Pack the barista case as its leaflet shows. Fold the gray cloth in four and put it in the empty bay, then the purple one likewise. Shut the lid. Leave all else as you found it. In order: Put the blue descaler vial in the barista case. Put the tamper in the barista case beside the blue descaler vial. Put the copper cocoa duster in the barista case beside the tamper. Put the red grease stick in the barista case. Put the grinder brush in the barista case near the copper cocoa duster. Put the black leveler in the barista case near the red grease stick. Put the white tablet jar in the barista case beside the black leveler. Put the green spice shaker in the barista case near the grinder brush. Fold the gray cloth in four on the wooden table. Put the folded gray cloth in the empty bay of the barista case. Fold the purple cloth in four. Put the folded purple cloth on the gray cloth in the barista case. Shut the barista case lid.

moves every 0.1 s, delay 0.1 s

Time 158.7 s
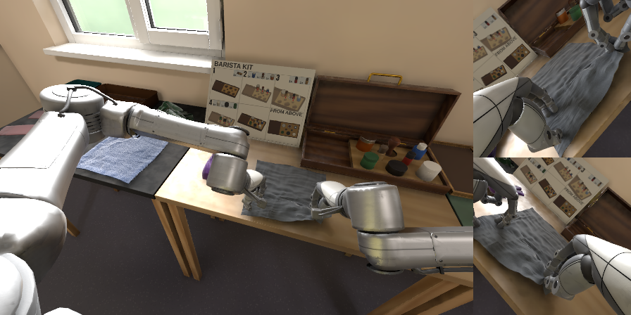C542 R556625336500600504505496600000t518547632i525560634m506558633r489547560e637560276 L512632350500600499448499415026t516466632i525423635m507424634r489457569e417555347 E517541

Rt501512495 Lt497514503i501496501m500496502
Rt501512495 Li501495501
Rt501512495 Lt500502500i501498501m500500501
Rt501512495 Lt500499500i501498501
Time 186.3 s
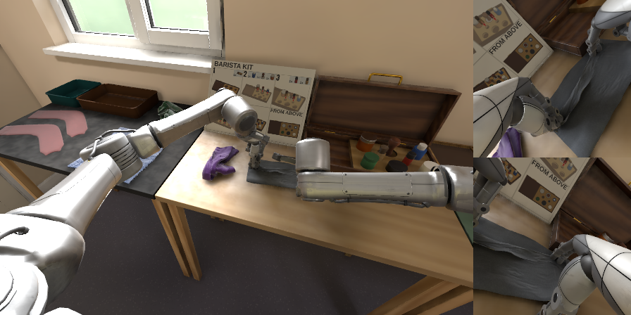C542 R554632373502600502548497588096t510495634i526607635m507608635r489544571e614562298 L515629389489598483445480419000t518452634i527446636m505452634r489453560e426583343 E517541

R498500493m500499500 Lt502481492
R498500492 Lt502481492
R498499492 Lt502481492
R498499492 Lt502481492
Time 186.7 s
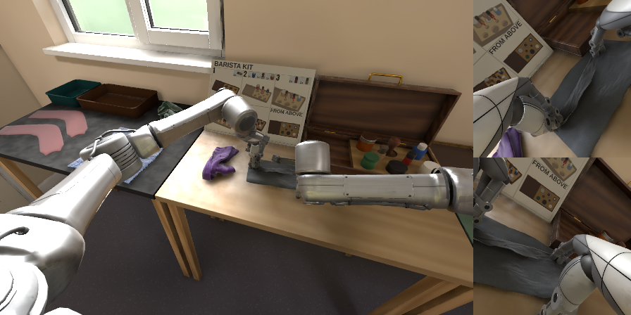C542 R554632370501600503548497588096t510495634i526607635m506608635r489544571e614563298 L515629389489598483445480419000t518452634i527446636m505452634r489453560e426583343 E517541

R498499492 Lt502481492
R498499492 Lt502481492
R498499493 Lt502481492
R498499494 Lt502481492i495512495
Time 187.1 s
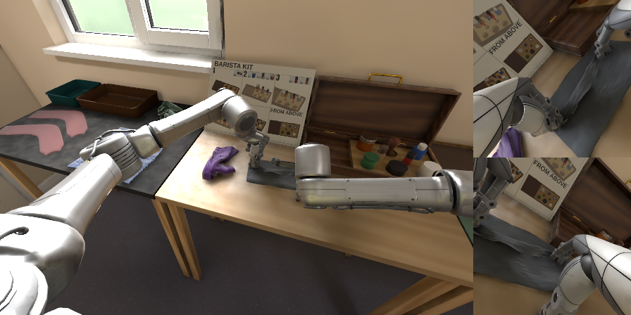C542 R553632367502600503548497588096t510495634i526607635m506607635r489544571e615563297 L515629389489598483445480419000t518452634i527446636m505452634r489453560e426583343 E517541

R499499496 L501499500t501488495i497507497m501501498r500501503
L502499501t500496498i498503498m501497500r500503507
L502499502t499505500i500495500m502490501r500502506
L501499502t499504501i499501499m501493502r500501506
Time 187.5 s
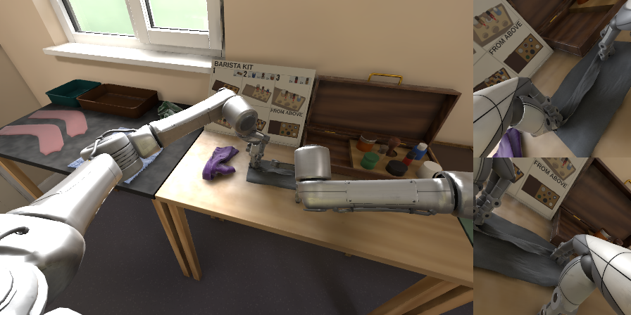C542 R553632366502600503548497588096t510495634i526607635m506607635r489544571e615563297 L515629390489598483445480419000t518451634i527444636m506450634r489455564e427582343 E517541

L501499502t498509501i499499499m502489502r500501505
L502499502t499508501m501493501
L502499502t499509501i500495500m501492501
L502499502t500502500i500498500m500499500
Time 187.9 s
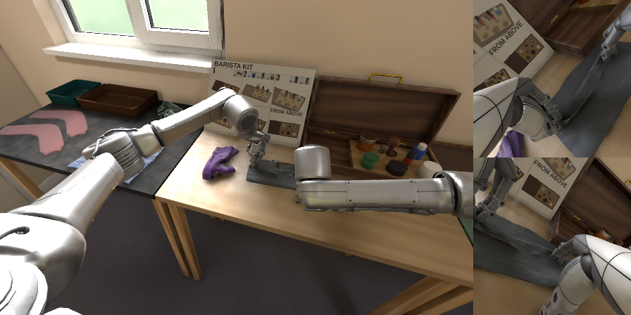C542 R553632366502600502548497588096t510495634i526607635m506607635r489544571e615563297 L516629391489598483445480419002t517458634i526442635m507439635r489457571e428582344 E517541

L501499503t500503500i500495500m499498500
L501499504t499505499i500493500m499496499
L502499507t499508500i500490500m500492500
L503499508t499507500
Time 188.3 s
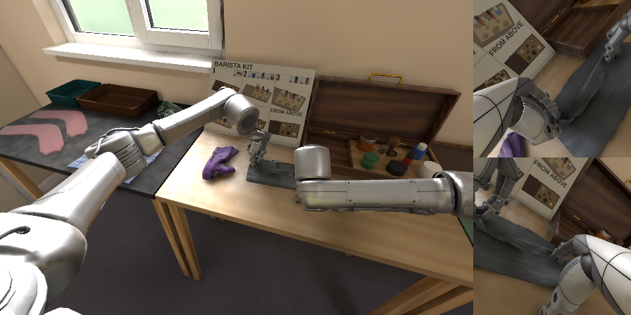C542 R553632366502600502548497588096t510495634i526607635m506607635r489544571e615563297 L516629393489598483445480419012t516464634i526435635m507435635r489457571e429582344 E517541

L502500509
L502500509
L501499509
L502499508e510502501
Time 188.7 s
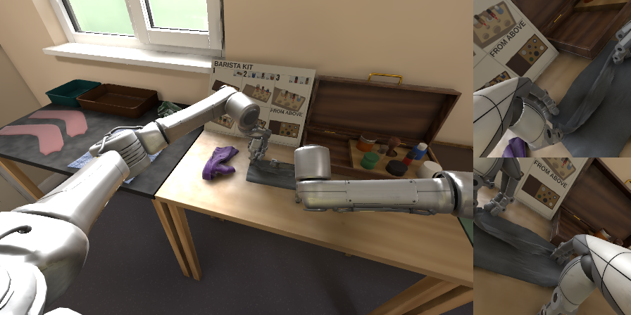C542 R553632366502600502548497588096t510495634i526607635m506607635r489544571e615563297 L517630397489598483445480419025t515470634i526428635m507429635r489457571e432581345 E517541

L502498507e510502501
L500496507
L499490507
L497484506
